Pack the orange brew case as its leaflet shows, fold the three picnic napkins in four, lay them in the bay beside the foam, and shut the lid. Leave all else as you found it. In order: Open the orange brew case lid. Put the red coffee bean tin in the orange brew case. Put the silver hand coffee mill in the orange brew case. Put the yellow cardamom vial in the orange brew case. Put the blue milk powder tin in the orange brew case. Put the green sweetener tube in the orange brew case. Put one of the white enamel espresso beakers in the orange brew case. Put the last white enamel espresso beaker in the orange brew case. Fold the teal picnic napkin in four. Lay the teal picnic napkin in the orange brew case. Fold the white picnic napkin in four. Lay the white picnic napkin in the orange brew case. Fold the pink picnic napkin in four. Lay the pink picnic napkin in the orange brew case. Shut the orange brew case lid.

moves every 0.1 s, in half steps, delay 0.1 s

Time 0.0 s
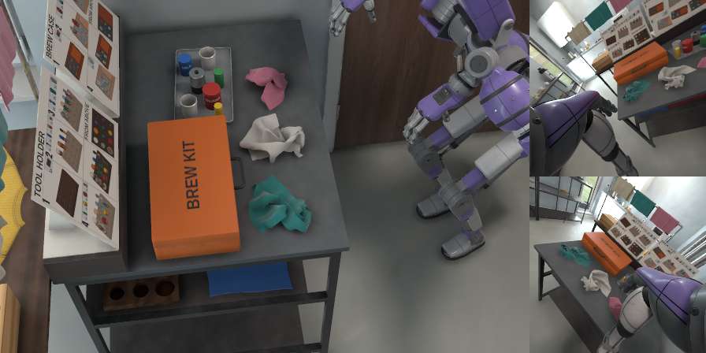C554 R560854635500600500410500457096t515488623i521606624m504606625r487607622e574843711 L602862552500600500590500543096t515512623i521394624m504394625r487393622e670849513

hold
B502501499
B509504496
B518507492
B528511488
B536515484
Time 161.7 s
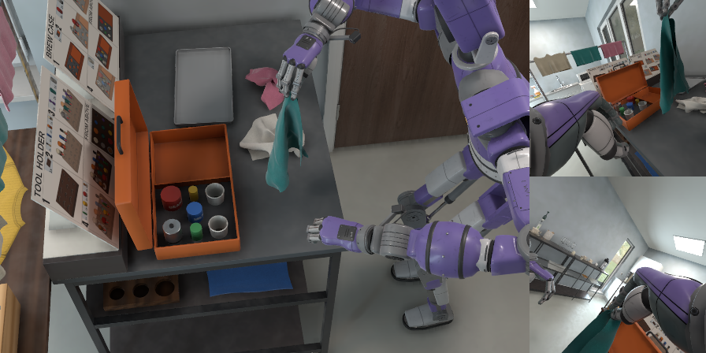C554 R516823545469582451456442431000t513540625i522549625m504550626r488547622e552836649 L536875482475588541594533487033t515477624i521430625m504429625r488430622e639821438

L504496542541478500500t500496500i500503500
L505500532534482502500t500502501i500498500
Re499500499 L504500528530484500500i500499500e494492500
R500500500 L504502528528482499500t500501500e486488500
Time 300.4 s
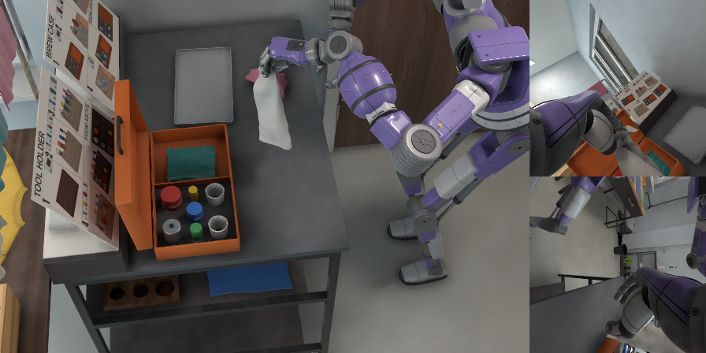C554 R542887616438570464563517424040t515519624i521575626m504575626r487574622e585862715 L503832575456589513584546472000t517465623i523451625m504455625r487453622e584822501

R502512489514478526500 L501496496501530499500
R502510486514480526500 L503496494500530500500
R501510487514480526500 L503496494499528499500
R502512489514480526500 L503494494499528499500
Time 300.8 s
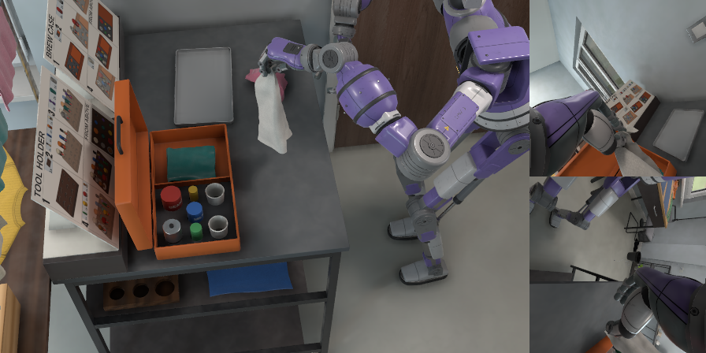C554 R542889613431560460568537437040t515519624i521575626m504575626r487574622e583863712 L503831574461589522577545454000t517465623i523451625m504455624r487453622e587823498

R502512489514478526500 L501494496499530499500e507494496
R501512487515478528500 L501494493499530499500
R501510487514478529500 L501494493499530499500
R502512489514480526500 L501496496500530497500
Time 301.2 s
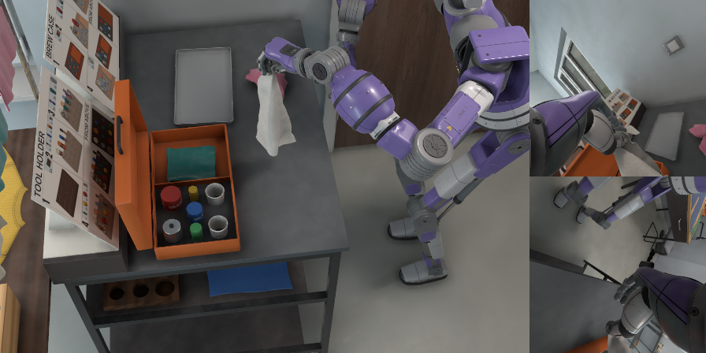C554 R542891611426550455568556452040t515519624i521575626m504575626r487574622e581865710 L504830573467590529566544439000t517465623i523451625m504455624r487453622e588822498

R502512489514480526500 L503496497500530497500
R500512489514480526500 L501496496499530499500
R501512487514478526500 L501496496500530500500
R501512487514478526500 L501494496499530499500
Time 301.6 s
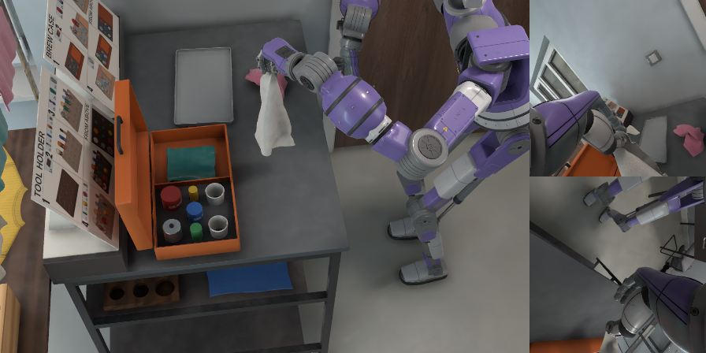C554 R542893608425540448561572468040t515519624i521575626m504575626r487574622e580866708 L505829572475590535552543426000t517465623i523451625m504455624r487453622e585824500

R500512489514480529500 L503494494499530499500
R497514489508486529500 L503494497499530499500
R495516487501492531500 L503496497499528499500
R494518486500494533500 L501494496499528499500
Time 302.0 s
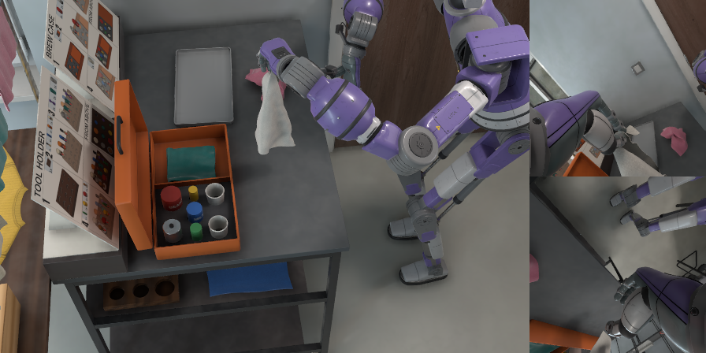C554 R541896605424527442547586479040t515519624i521575626m504575626r487574622e581869706 L506828572483591539535542416000t516465623i523451625m504455624r487453622e580825504

R494518486498494534500 L501496496499530499500
R491518486498494534500 L501496496499530499500e474488528
R493518488500496533500 L500496497499528499500
R493518488500496533500 L500496497499518499500
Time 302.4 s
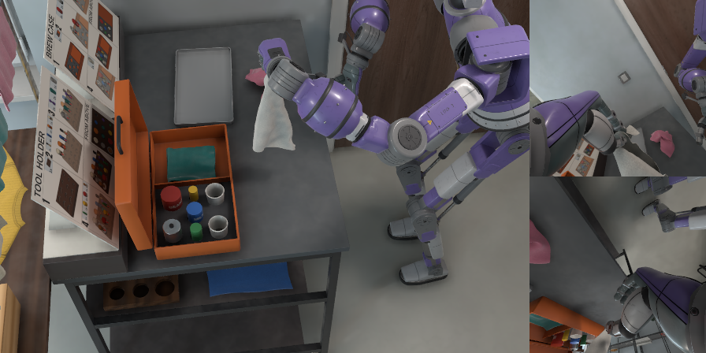C554 R539899602422508438526595480040t515519624i521575626m504575626r487574622e586874705 L506827571492591541517541411000t516465623i523451625m504455624r487453622e574823510

R493518488497494533500
R491518486498494534500
R492518485498494534500
R491518486500494533500
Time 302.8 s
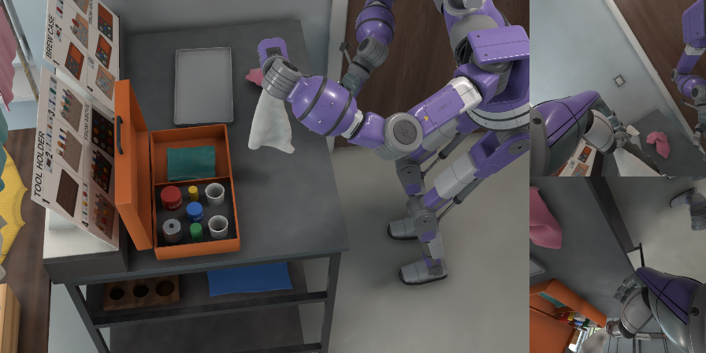C554 R538901599425489435503598479040t515519624i521575626m504575626r487574622e592879704 L506827571494591540515541410000t516465623i523451625m504455624r487453622e573823511

R490518488500496533500
R490518488498496534500
R493518488498494531500
R496510493501496520500
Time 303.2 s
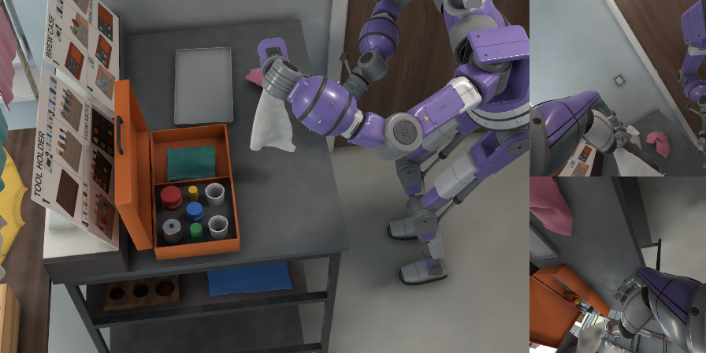C554 R536904596432471433481596478040t515519624i521575626m504575626r487574622e599884700 L506827571494591540515541410000t516465623i523451625m504455624r487453622e573823511

R498504496
hold
hold
hold
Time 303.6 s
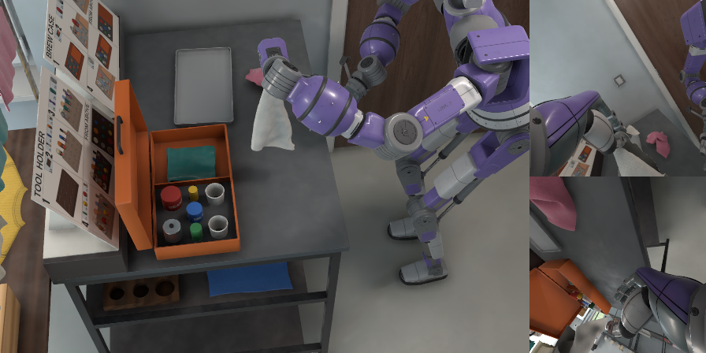C554 R536905595433469432478595478040t515519624i521575626m504575626r487574622e599885700 L506827571494591540515541410000t516465623i523451625m504455624r487453622e573823511

hold
hold
L499500499
hold
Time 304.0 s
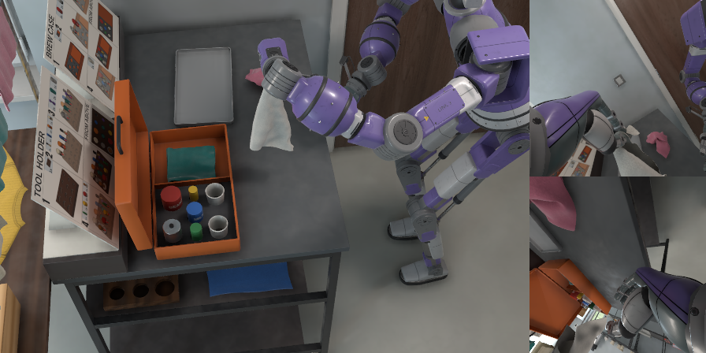C554 R536905595433469432478595478040t515519624i521575626m504575626r487574622e599885700 L506827571494591540515541410000t516465623i523451625m504455624r487453622e573823511

hold
hold
hold
hold
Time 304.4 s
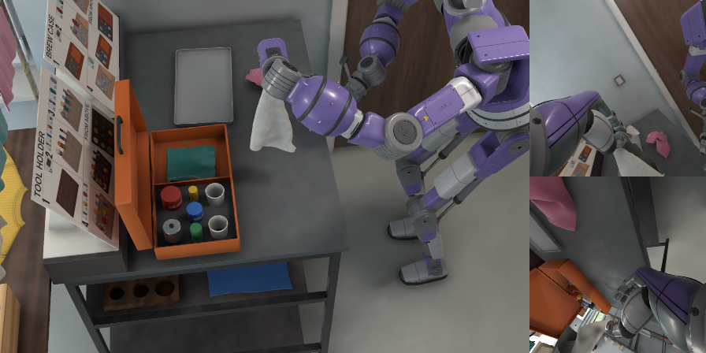C554 R536905595433469432478595478040t515519624i521575626m504575626r487574622e599885700 L506827571494591540515541410000t516465623i523451625m504455624r487453622e573823511

hold
R492504479495506506500
R483508457490510510500
R480510443489512512500 L500500500
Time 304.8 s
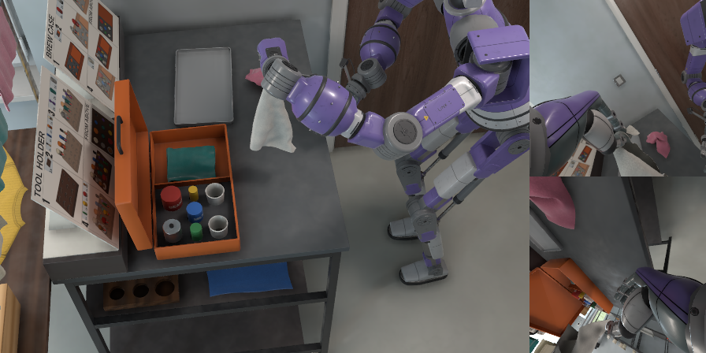C554 R534905591432465436474594476040t515519624i521575626m504575626r487574622e602890693 L506827571494591540515541410000t516465623i523451625m504455624r487453622e573823511

R480510443491514513500
R481510444491514513500
R480510445488514513500
R478510444488514513500
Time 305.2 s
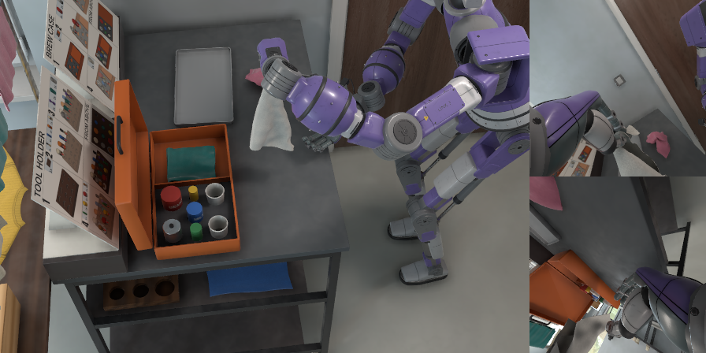C554 R530907580430453446463588472040t515519624i521575626m504575626r487574622e609898675 L506827571494591540515541410000t516465623i523451625m504455624r487453622e573823511

R481510444490512510500e515516410
R479498455495508506500e483504445
R474484473e467498474
R471478481
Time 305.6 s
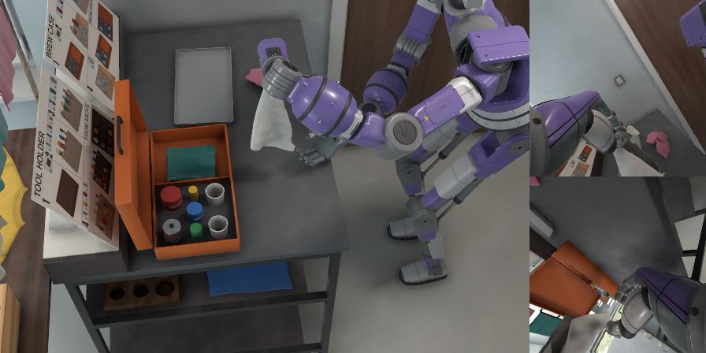C554 R525906571430447452456585470040t515519624i521575626m504575626r487574622e608900662 L506827571494591540515541410000t516465623i523451625m504455624r487453622e573823511

R472478480
R477478484
R483480489
R488482492
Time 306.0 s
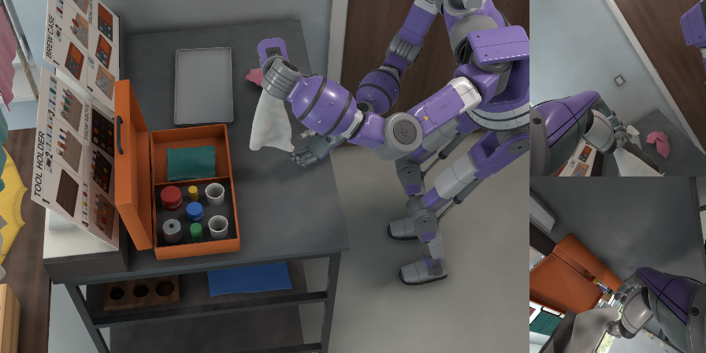C554 R520902568430447452457585470040t515519624i521575626m504575626r487574622e603899659 L506827571494591540515541410000t516465623i523451625m504455624r487453622e573823511

R488482492
R491488495
hold
R500500500
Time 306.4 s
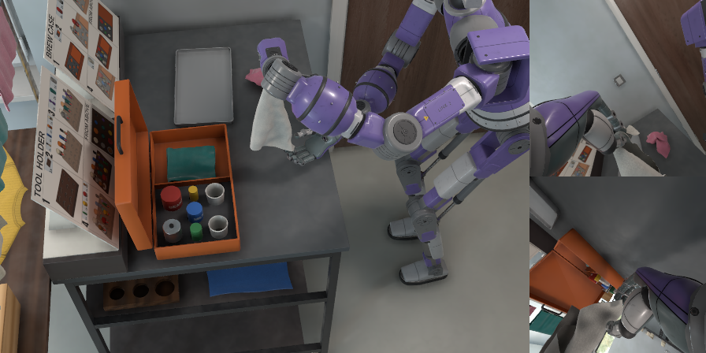C554 R518899567430447452457585470040t515519624i521575626m504575626r487574622e601899658 L506827571494591540515541410000t516465623i523451625m504455624r487453622e573823511

hold
Rt500503501i500497500m500497500r500496500
R497500506t500503500i500498500m500499500
R495498511t501508499i500495499m500497499r500495500
Rt500504500i500496500m500495500r500496500
Rt500504500i500495500r500494500
